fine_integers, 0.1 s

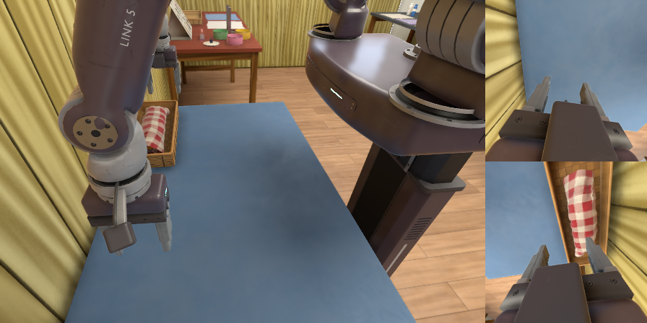R 522 -311 173, 2 0 -100, 100 3 2, 74. L 495 234 152, 3 0 -100, -100 -1 -3, 60. Base. Camera 377 487 509, -11 -77 -63, -99 12 3
52167,-31126,17268,21822,22467,191,7402,49526,23371,15189,-22159,22016,-281,6047,0,0,0

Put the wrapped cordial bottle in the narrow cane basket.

done
